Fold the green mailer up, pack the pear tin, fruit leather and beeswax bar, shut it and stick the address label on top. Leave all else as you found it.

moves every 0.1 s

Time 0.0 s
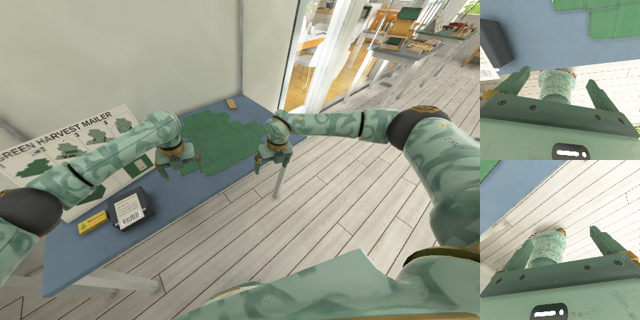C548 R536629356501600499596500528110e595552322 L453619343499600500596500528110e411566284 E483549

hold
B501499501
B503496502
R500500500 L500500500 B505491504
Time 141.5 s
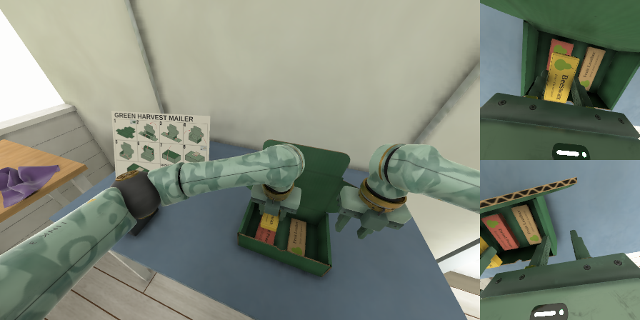C539 R573599305500600498594500465040e633551266 L526605323505599513594500465044e453561307 E500539

L496530505
L498533502
L500530500
L500523500
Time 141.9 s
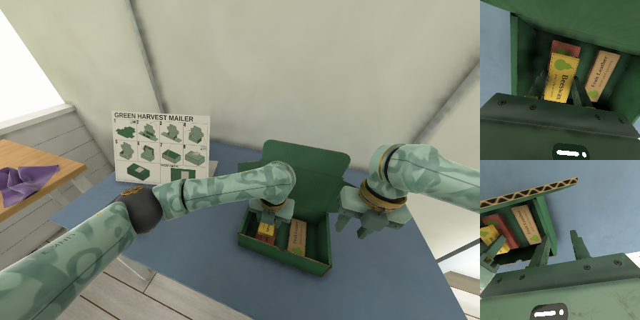C539 R573599305500600498594500465040e633551266 L525618324505599513594500465044e452570304 E500539

L500517500
L500512499
L500506499
hold
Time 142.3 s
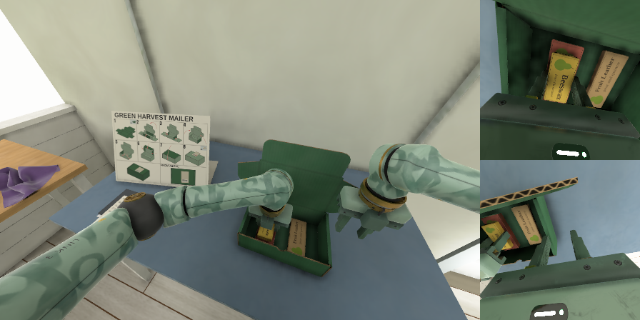C539 R573599305500600498594500465040e633551266 L525622324505599513594500465044e452573302 E500539

hold
L500499499500500500515
hold
hold
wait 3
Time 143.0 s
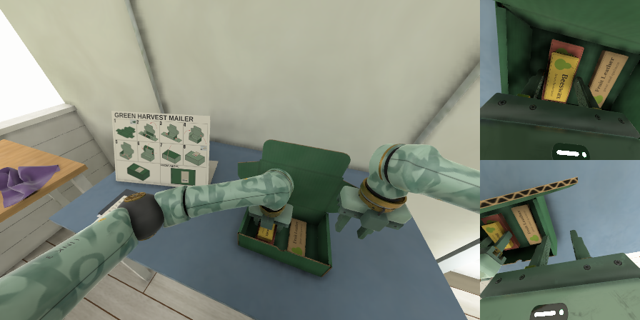C539 R573599305500600498594500465040e633551266 L526622324505599513594500465059e452573302 E500539

L499477499e500489505
L498454499e499474511
L494443498e495464514
L487448497501499501500e489465512
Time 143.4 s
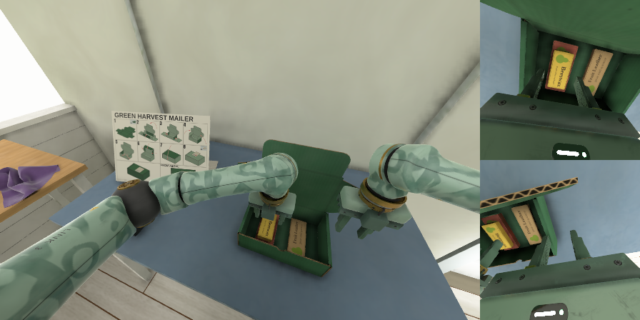C539 R573599305500600498594500465040e633551266 L525607324505599513594499465059e451565306 E500539

L468462497501497500500
L451478496501495500497
L440489495501495500500
L438493495501495501500e441494493
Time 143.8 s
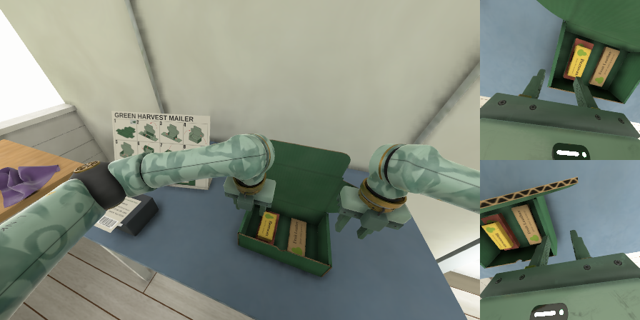C539 R573599306499600498594500465040e633552266 L507596322506599516595499470056e434556308 E500539

L437494495501494501500e441496487
L437495494501494501500e441496482
L437495494501494500500e442496477
L438495495501494500494e443496472
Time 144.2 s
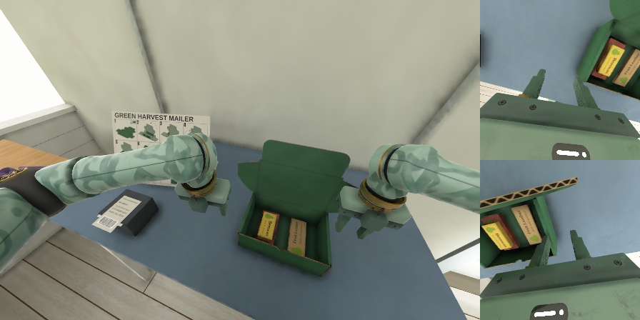C539 R573600306499600498594500465040e633552266 L485594320505598518597500477056e409555301 E500539

L438495495501494501500e446496467
L442495494501494501500e452496464
L462496496
L485498498
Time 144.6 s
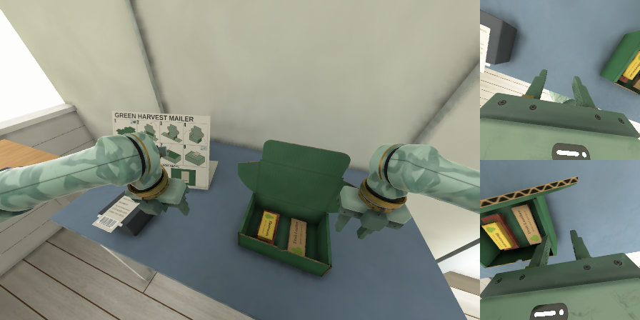C539 R574599306500600498594500465040e633552266 L460592319504598521599499485050e390554288 E500539

hold
hold
B500500499
B496502491
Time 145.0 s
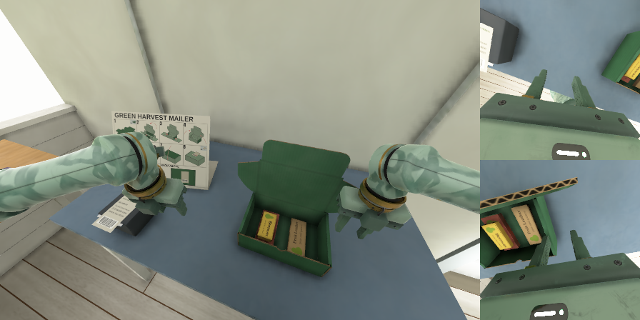C539 R573600306500600498594500465040e633552266 L459592319503598520599500485050e389554288 E500539

B488505476
B480508459
L500498497501500500500 B474511445
B470514436
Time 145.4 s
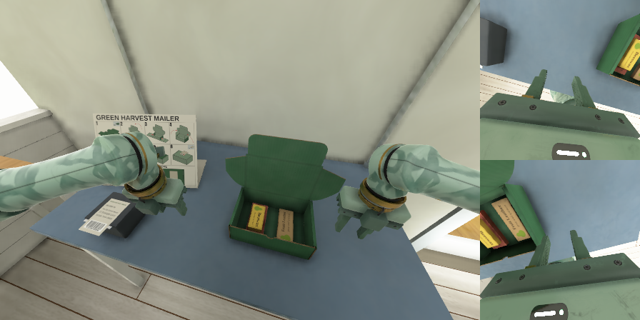C539 R573600306500600498594500465040e632552266 L459592319503598520599500485050e389554288 E500539

B469515432
B470514434
B473512442
B478509454
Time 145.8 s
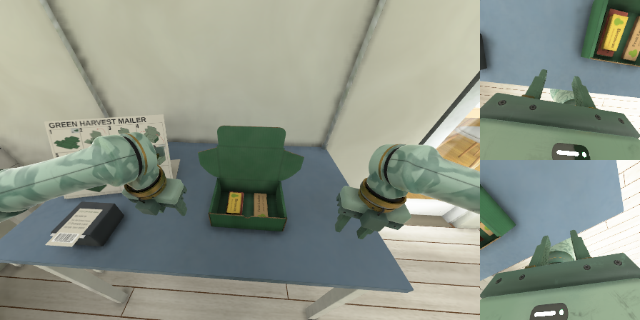C539 R573600306499600498594500465040e632552266 L459592319503598521599500485050e389554288 E500539

B486506469
B494502486
hold
hold
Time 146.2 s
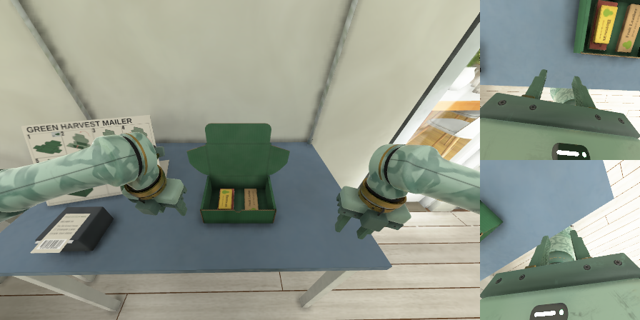C539 R573600306500600498594500465040e633552266 L459592319503598521599500485050e389554288 E500539

hold
R497499501 L501497500501502501500
R487501513503497500500 L511488508503513505500
R475503525505494499500 L521478516505524509504
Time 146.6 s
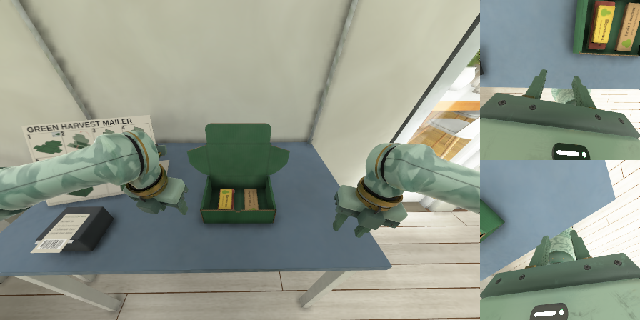C539 R571600308500600500594500466040e631552269 L461590320502597522598503478050e391553290 E500539

R469504531507492499500 L526472520506530512500
R467503532508492499497 L527470521507531513504
R467503532508492499500 L527470520507531512500e533487522
R467503532508492499500 L527470521507531512503e533491519
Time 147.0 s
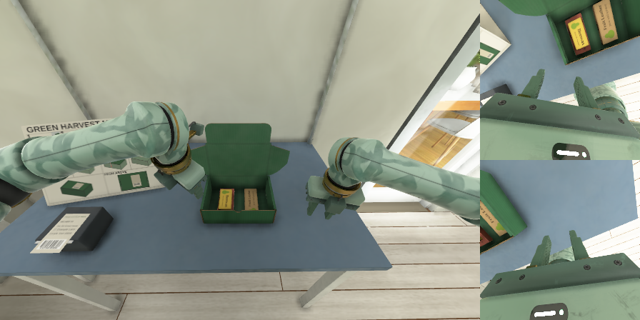C539 R558602321501600509597501477037e620557282 L472578328496595531576523440058e405545300 E500539

R467503532507492499500 L527470524507530512500e533493516
R466502532508492499500 L528470528507530511504e533491514
R466502532508492499500 L526473533507527510500e528490511
R467503532508492499497 L522477538506523509500
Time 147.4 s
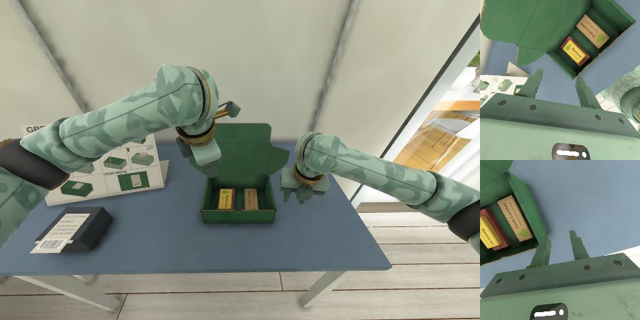C539 R544603335501598518599501489037e607561293 L483566340496591541540539417065e418541306 E500539

R467503532508492499500 L518480541505519507500
R469502529508492499500 L515484542504515505500e526504506
R480501519 L513486543504513504500e527503505
L513486545504512504500
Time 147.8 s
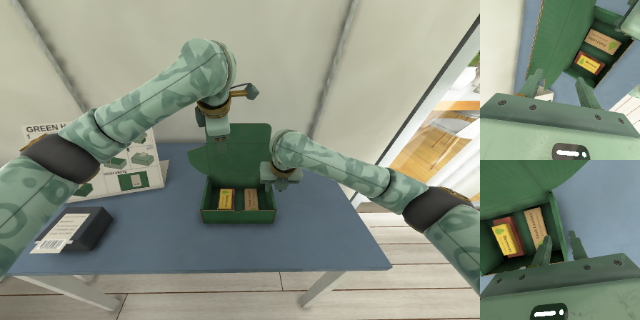C539 R533605346501596527600499499034e595565298 L490559358499589546514546412065e431542309 E500539

L513487544504511504500
L511489541504510504500
L506493526503507502500
R499499499
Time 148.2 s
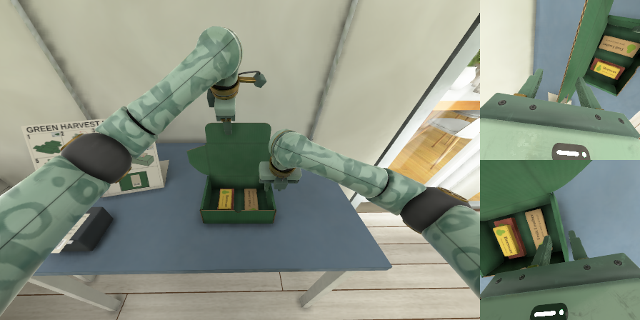C539 R533605346501596527600500499034e594565298 L495554373500587548499548413065e443542310 E500539

hold
hold
R500499500 L500500500501499500500
hold
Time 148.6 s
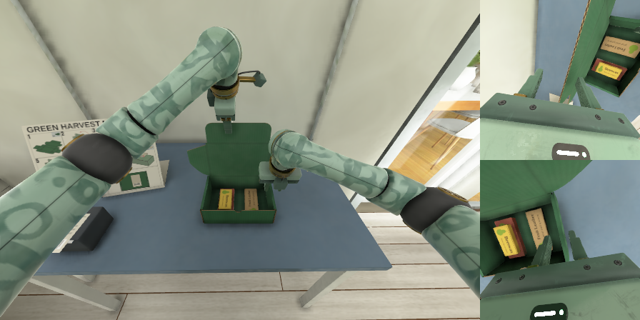C539 R532605346500596527600500499034e595565298 L495554374501587550499550413065e443542310 E500539

R500505500 L500499500
R500517499500499500500
R500526499
R501528499e498521492
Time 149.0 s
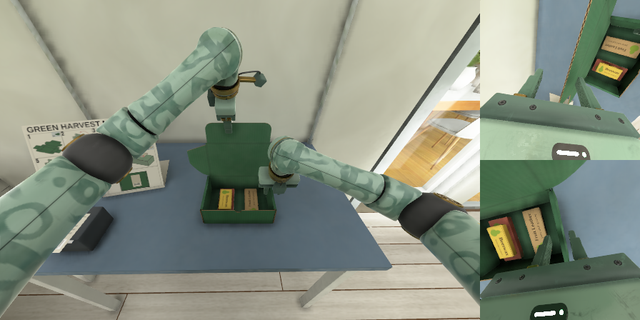C539 R532611346500596527600500499034e594569297 L495554374500587550499550413065e443542310 E500539

R501521499
R500510499
hold
hold
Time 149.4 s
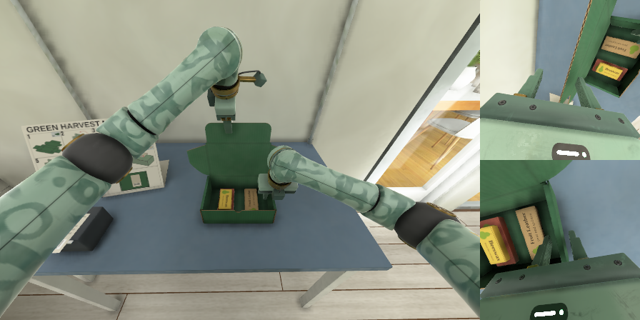C539 R533616346500596527600500499034e594573295 L495554374500587550499550413065e443542310 E500539

R500500500500500500473
hold
hold
R500499499
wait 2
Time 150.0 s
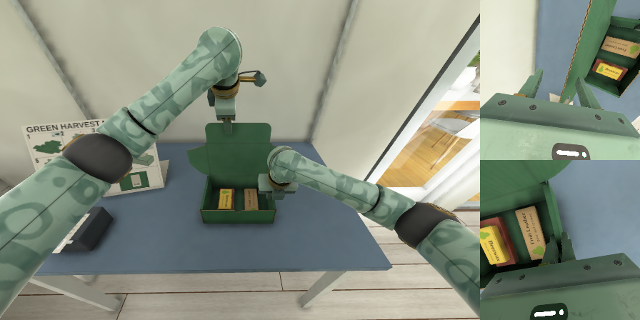C539 R533617346500596527600500499009e594573295 L495554374500587550499550413065e443542310 E500539

hold
hold
hold
R500498498
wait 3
L500516497501500500500
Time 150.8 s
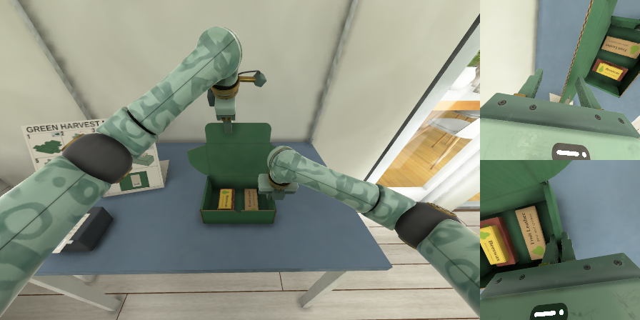C539 R533616346500596527600500499009e594573295 L495554374500587550499550413065e443542310 E500539

L499531495503500500484
R499499500 L499531494510500500500
L499519492517500500479
L500509490523500500500
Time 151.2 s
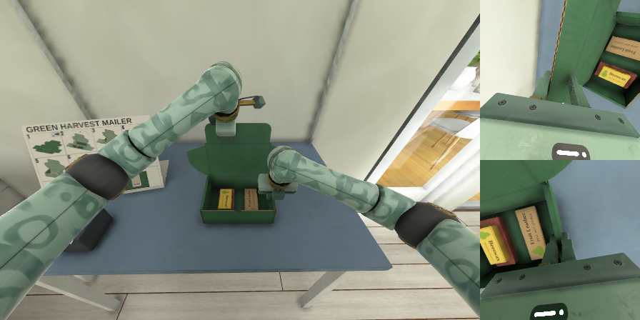C539 R533617346500596527600500499009e594573295 L495564372501579562499562421033e436554309 E500539

R500499499 L499507491525500500495
L499507494526500500500
L499507495526499500496
L499507495527499500500
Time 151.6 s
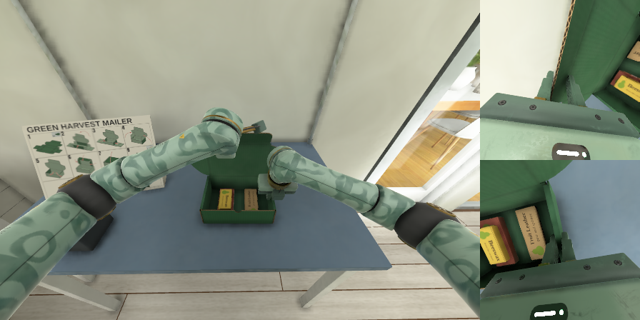C539 R533617346500596527600500499009e594573295 L495566369501554584499584446026e428564305 E500539

L500506495527500499497
L500507496527500499500
L499508497527500500496
L499508497527500500500
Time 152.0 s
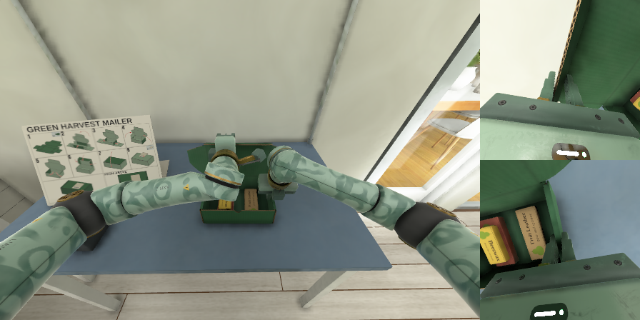C539 R533617346500596527600500499009e594573295 L495568366501513599500599487020e424571301 E500539

L499508498527500500496e497510494
L499507498526500500500e501508496
L500507499524500500494e504509497
L500507500522500500500e507510497
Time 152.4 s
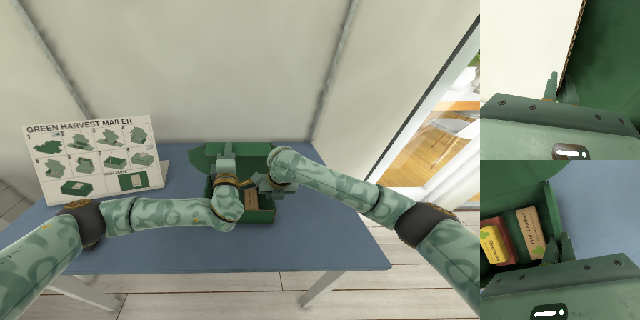C539 R533616346501596527600500499009e594573295 L495571365501477597500597523012e423576299 E500539

L500503500520500500497e509508498
L500502500513500500500
hold
hold
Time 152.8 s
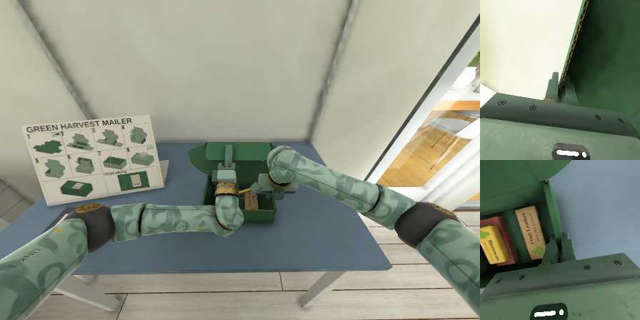C539 R533616346501596527600500499009e594573295 L495572365501460591501591540008e426578298 E500539

L499498499
hold
L499498500501499500505
hold
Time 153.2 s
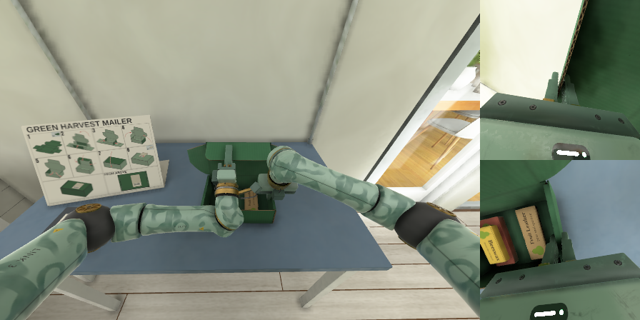C539 R533617346501596527600500499009e594573295 L495572365501460591500591540013e426578298 E500539

L500500500500500500497
hold
hold
R500499500500500500500 L500500500
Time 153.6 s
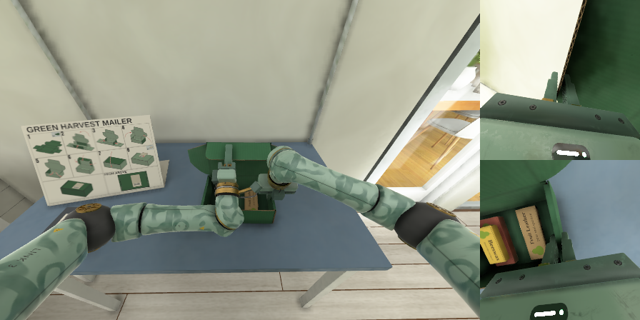C539 R533617346501596527600500499009e594573295 L495572365501460592500592540011e426578298 E500539

L500499500501500500497
hold
R500500498 L500498500501500500503
hold
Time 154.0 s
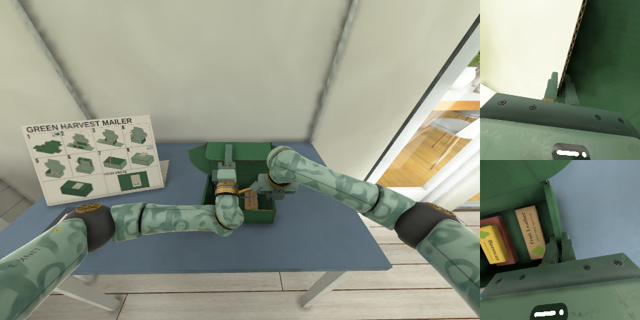C539 R533617346501596527600500498009e594573295 L495572365501460592500592540011e426578298 E500539

hold
hold
hold
L499495500489500499500
L499492500477500500507
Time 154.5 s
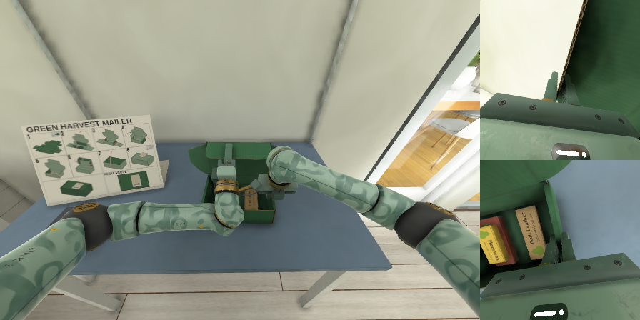C539 R533617346501596527600500498009e594573295 L495571365501471596501596529011e425577298 E500539

L500488500473500500500e492487504
L500487499473500500515e497487506
L500485495473500500500e502489506
R500498500 L500483490474500500510
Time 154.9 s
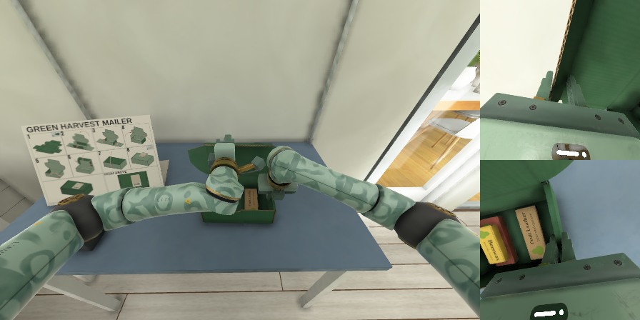C539 R533617346501596527600500498009e594573295 L494566364500510600500600490038e423572300 E500539

R500489499 L501477480480501500500
R500477500501499500521 L498475471486501499500
R503462504505496502500 L487482471489499490500
R507454509509491503511 L474494476489497480504e490520487
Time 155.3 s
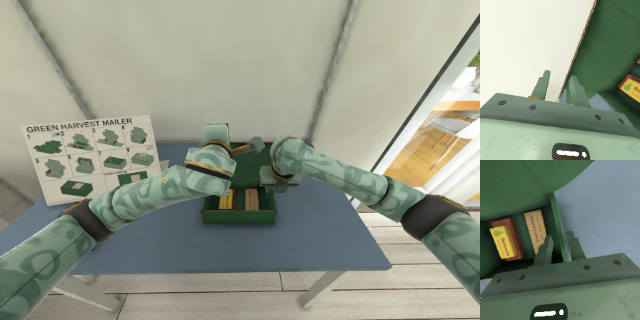C539 R534605347498595532600501503035e595569297 L491558354504531595509595469042e427575300 E500539

R512458515516486505500 L465508484489496471500e472521479
R515465520521481507510 L459516490490495466503
R517469522524479507500 L458519493491495465500
R517469522524479507510 L459519495491495466503
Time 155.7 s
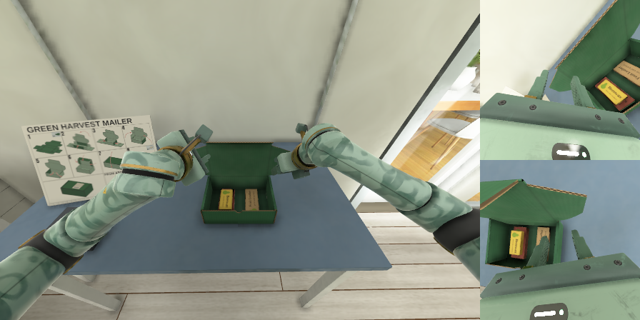C539 R540591356479581555595504530055e607569290 L475564350516540590553574458048e411584289 E500539

R517469521525479507500 L464519501488495467500
R516470519524480507511 L470520508485496469505
R511480513516487504500 L478521518481497473500
R505492506 L484522525478497476513
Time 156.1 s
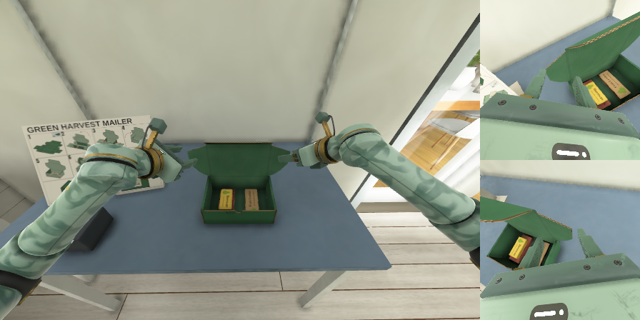C539 R545581362460562567585500552066e616571280 L463573355531551580579533449066e397586277 E500539

L488522529477498478500
L491520528478498480500
L496512518486499487500
hold
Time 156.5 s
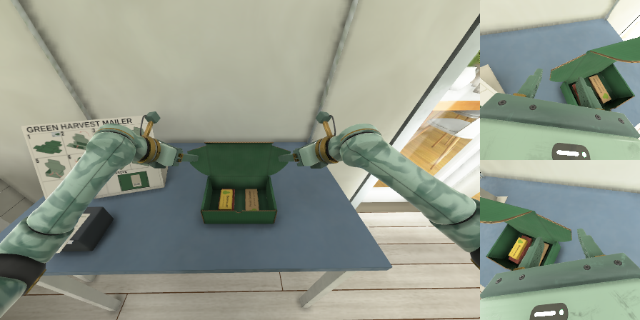C539 R545581362460562567585500552066e617571279 L460580364543561566584500446066e398584279 E500539

hold
hold
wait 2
L500499499500500500500
R500500500
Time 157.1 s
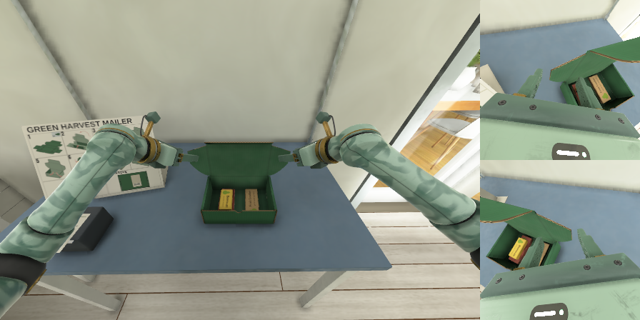C539 R545581363459562567585500552066e617572279 L460580364542561567584500446066e398584279 E500539

hold
hold
hold
R495507507 L505507508
R491515514 L510514514
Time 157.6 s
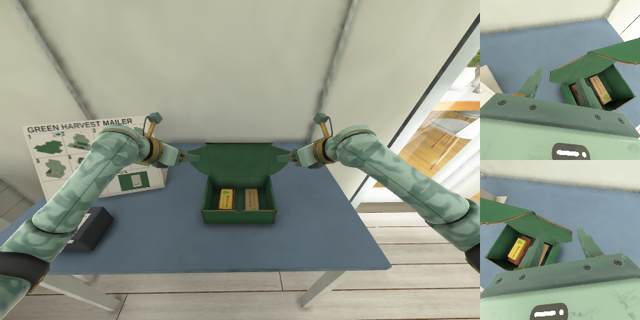C539 R544583365459562567585500552066e616572280 L462582367542561567584500446066e399585280 E500539

R492515511500501500500 L511514511500499500500
R495509501500503500474 L507509500500497500474
R496503487500507500500 L504503486500493500500
R495501477500512500474 L504501477500488500468
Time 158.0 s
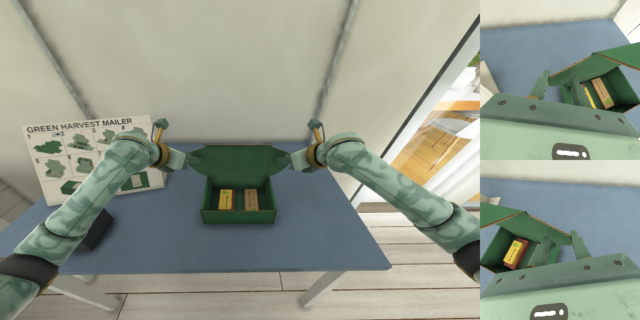C539 R543587364466563570589499545027e613575281 L463585365536562570588501453027e402587280 E500539

R488500475500515501500 L512500476500485500500
R483502479500518501492 L518501479500482500492
R480501485500521501500 L521500485500479499500
R477500489500524500500 L523501489499477499500
